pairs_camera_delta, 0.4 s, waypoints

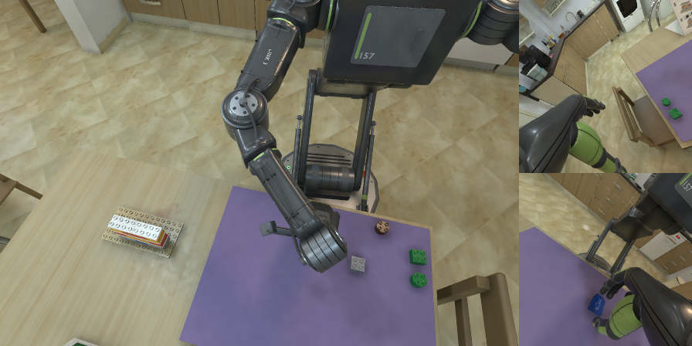R 118 140 717, -1 52 85, 26 -82 51, 39, tips 15 20 125, 24 74 125, 6 73 125, -10 40 66, -21 39 60. L 552 25 491, 0 53 85, 11 -84 53, 96, tips 15 12 123, 21 -106 124, 4 -106 125, -13 -107 122, -28 -104 102. Base. Camera 738, -1 -53 -85

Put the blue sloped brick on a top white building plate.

R: position x=+4 y=-1 z=+13 rotation rx=+0.0 ry=+0.4 rz=+0.9 thumb thumb_x=+0 thumb_y=+0 thumb_z=+0 index index_x=+0 index_y=+1 index_z=+0 middle middle_x=+0 middle_y=+0 middle_z=+0 ring ring_x=+1 ring_y=+0 ring_z=+0 little little_x=+1 little_y=+0 little_z=+0 | L: position x=+0 y=+0 z=+0 rotation rx=-0.1 ry=+0.3 rz=-0.2 | base forward=+0 left=+1 turn_left=+0.0
